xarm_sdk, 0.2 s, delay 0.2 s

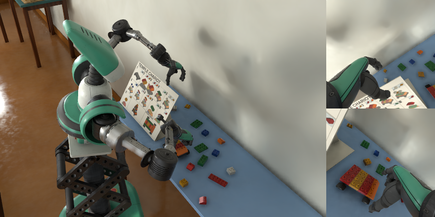R 435 -113 83, -1 2 -100, 95 30 0, 70, tips 15 -12 123, 16 104 124, 6 43 76, -10 40 66, -22 40 59. L 460 119 332, -1 0 -100, -95 -31 1, 74, tips 15 -2 124, 24 -91 125, 7 -91 125, -10 -41 66, -22 -40 59. Base. Camera -26 -1215 1285, 24 74 -63, 96 -28 3
right.set_servo_cartesian([434.5, -113.0, 83.1, 180.0, -1.0, 107.3])
right.set_gripper_position(623)
right.move_thumb(15.2, -11.9, 122.7)
right.move_index(15.6, 103.8, 124.4)
right.move_middle(6.0, 43.3, 75.6)
right.move_ring(-9.6, 40.1, 66.4)
right.move_little(-21.7, 39.7, 59.2)
left.set_servo_cartesian([459.8, 118.8, 332.5, 179.4, 0.2, -71.8])
left.set_gripper_position(652)
left.move_thumb(15.2, -2.0, 124.3)
left.move_index(23.8, -90.7, 125.4)
left.move_middle(6.8, -90.7, 124.9)
left.move_ring(-9.6, -40.7, 65.7)
left.move_little(-21.7, -39.5, 59.1)
base.move(0.0, 0.0, 0.0)

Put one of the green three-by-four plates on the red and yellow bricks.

right.set_servo_cartesian([446.0, -97.9, 86.8, 179.9, -1.3, 108.3])
right.set_gripper_position(456)
right.move_thumb(15.2, 3.4, 124.4)
right.move_index(15.5, 92.9, 125.5)
right.move_middle(6.1, 43.8, 74.2)
right.move_ring(-9.7, 40.6, 65.7)
right.move_little(-20.7, 38.7, 60.1)
left.set_servo_cartesian([459.8, 126.8, 339.2, 179.4, 0.2, -71.8])
left.set_gripper_position(646)
left.move_thumb(15.3, -2.6, 124.3)
left.move_index(23.8, -90.9, 125.4)
left.move_middle(6.7, -90.9, 124.9)
left.move_ring(-9.6, -40.8, 65.3)
left.move_little(-21.4, -39.5, 58.5)
base.move(-0.1, 0.0, 0.0)
